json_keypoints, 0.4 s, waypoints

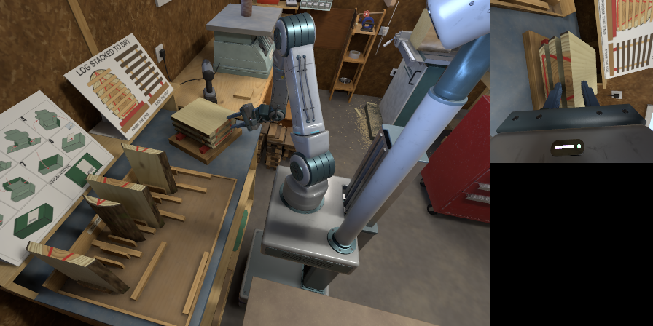R 410 -293 178, 89 -3 -45, 44 -17 88, 38. Base. Camera 160 547 844, 14 -67 -73, -97 -23 2
{"arm": {"points": [302.9, -289.8, 232.0, 397.1, -288.0, 152.3, 422.7, -297.8, 203.4]}, "base": [0.0, 0.0, 0.000]}

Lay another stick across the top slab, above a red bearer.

{"arm": {"points": [352.7, -202.7, 286.0, 404.5, -181.3, 176.0, 449.9, -190.6, 210.8]}, "base": [-0.1, 0.0, 0.000]}
